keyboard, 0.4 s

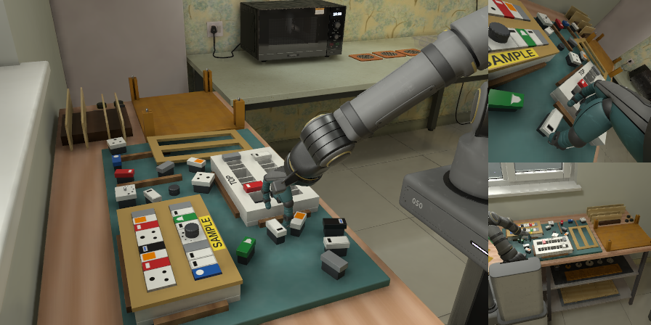R 60 440 644, 0 100 0, -47 0 89, 34, tips 13 7 104, 13 71 105, 5 36 62. Base. Camera 1321, 0 46 89, 100 0 0

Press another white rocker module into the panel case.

> a1 f3
